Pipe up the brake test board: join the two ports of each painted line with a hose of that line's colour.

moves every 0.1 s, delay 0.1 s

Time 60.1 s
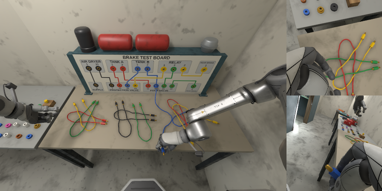C548 R525656294475595480405480525000t519544622i520555623m507548568r489546560e619551309 L389618329571556543562421500012t516469622i518429623m507453580r489457571e347577224 E499547

R510485525491516498500t502516493i503486491
R511490527490516499500t502514494i503487492m500500499
R511494529490516500500t501510496i502491495
R512498530491516500500t501510496
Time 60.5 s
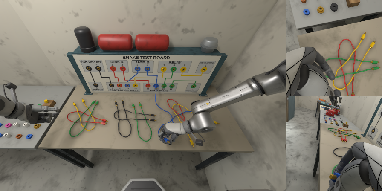C548 R529651303472592473412486545000t519544622i520555623m507548568r489546560e619544309 L389618329571556543562422500012t516469622i518429623m507453580r489457571e347577224 E499547

R513503529491516500500t501510496
R513507527491516501500t501509496
R511512525491516502500t501508497i501492496m500500501
R510516523491516502500t501511496i501489494
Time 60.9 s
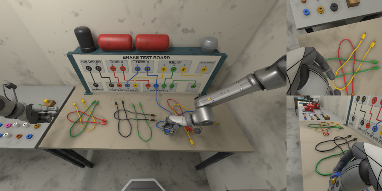C548 R534654316463587468427493568000t519545622i521555624m507548567r489546560e617541311 L389618329571556543562422500012t516469622i518429623m507453580r489457571e347577224 E499547

R510520519491516503500t501511496
R508522514492515503500t501510496i500490494e499522501
R506522508494511502500t501511495i498489493
R504518504497507501500t501513494i498487492
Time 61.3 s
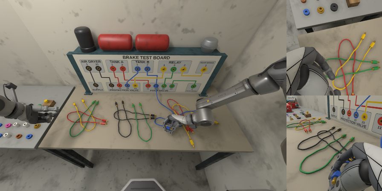C548 R536662323453581466442500581000t519545622i525554624m507548568r489546560e616549312 L389618329571556543562422500012t516469622i518429623m507453580r489457571e347577224 E499547

R501510501t502515493i498486491
R501504499t502517492i498485490
Rt502516493m500500499
Rt501510496i502490494m500501499
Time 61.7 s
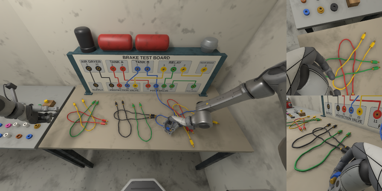C548 R537665323452581467444500583000t519545622i520555624m507548568r489546560e616552311 L389618329571556543562422500012t516469622i518429623m507453580r489457571e347577224 E499547

Rt501510496
Rt501510496
Rt501510496
Rt501510496
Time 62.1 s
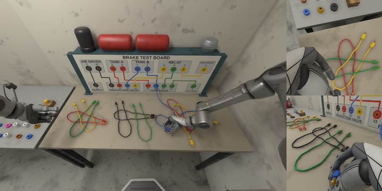C548 R537665323452581467444500583000t519545622i525554624m507549567r489546560e616552311 L389618329571556543562422500012t516469622i518429623m507453580r489457571e347577224 E499547

R497501497504500496500t501510496
R492504495507500492500t501510496
R491505492507500490500t501511496i497490494
R492504491507500491500t501511496e541558446
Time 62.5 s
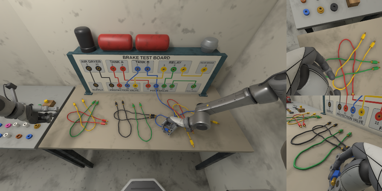C548 R534667322460587473444500583000t519545622i525554624m507549567r489546560e625560303 L389618329571556543562421500012t516469622i518429623m507453580r489457571e347577224 E499547

R496503492507500491500t501513494i497488492e535565440
R498504495508501489500t502515493i498486491e519558451
R495505496508501490500t502517492i499484489
R496508499506501494500t502519491i502481487 L500500500500499500500
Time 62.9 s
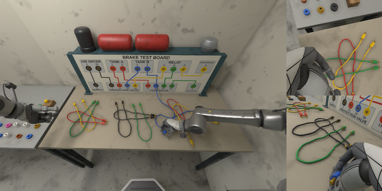C548 R532669320472594480443501582000t519545622i520555624m507549567r489546560e633579287 L389618330571556543562422500012t516469622i518429623m507453580r489457571e346577225 E499547

R498510500t502519491i504481487m500499501
R500507500501500499500t501511494i502490492m500500502r500499503
Rt499496499i499505498m500500505r500497507
Rt498487500i498514500m500499510r500498507
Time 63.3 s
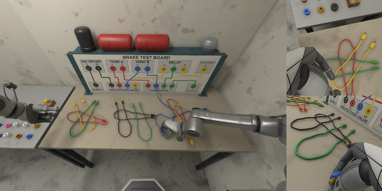C548 R532672320476596483444500583000t519545621i520555623m507549569r489545562e633586283 L389618330571556543562421500012t516469622i518429623m507453580r489457571e347577224 E499547

Rt497485501i497515501m500498509r500499506
Rt498487501i498514501m500499506r500500505
Ri498508500m500500504
Rt500499500
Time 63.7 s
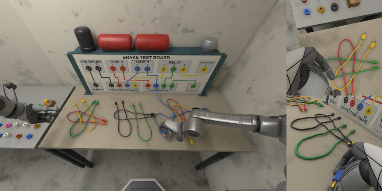C548 R532672320476596484444500583014t516529622i518573624m507547579r489544570e633586283 L389618330571556543562421500012t516469622i518429623m507453580r489457571e347577225 E499547

Rt500505499i500495498m500500501
Rt501513497i502486496m500500497r500500497
Rt502519494i504479492
Rt501518494i503481491m500500497r500500497
